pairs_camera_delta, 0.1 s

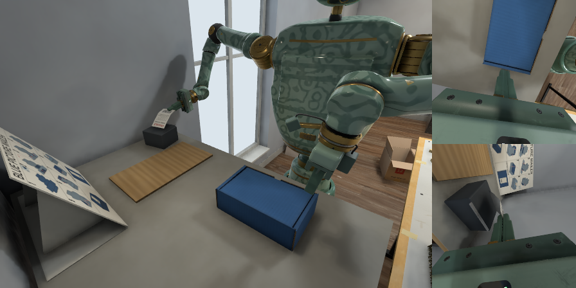R -220 -165 1027, -67 56 -49, -17 -76 -63, 0. L 213 97 473, -12 82 56, 64 -37 68, 0. Base. Camera 474, -5 -88 -48

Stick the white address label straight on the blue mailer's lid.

R: position x=+15 y=+6 z=-43 rotation rx=+0.8 ry=+1.1 rz=-0.1 grip=-1 | L: position x=+0 y=+0 z=+0 grip=+1 | base forward=+0 left=+0 turn_left=+0.0
